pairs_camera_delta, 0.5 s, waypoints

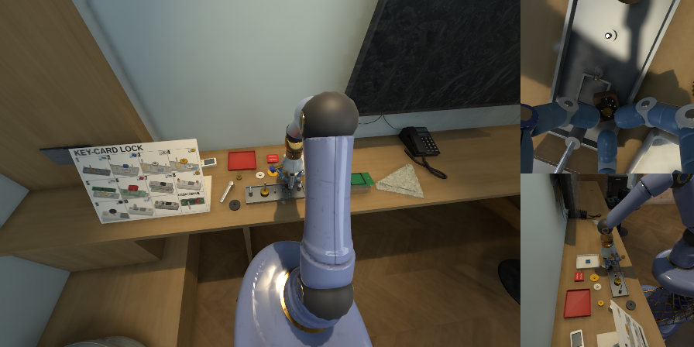R 129 40 816, 2 73 68, 7 -68 73, 16, tips 0 -16 133, 14 8 133, -14 8 133. Camera 701, 0 -63 -78

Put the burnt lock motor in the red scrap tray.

position x=+1 y=+11 z=+10 rotation rx=-1.7 ry=+0.0 rz=+0.0 thumb thumb_x=+0 thumb_y=+1 thumb_z=+0 index index_x=+0 index_y=+0 index_z=+0 middle middle_x=+1 middle_y=+0 middle_z=+0
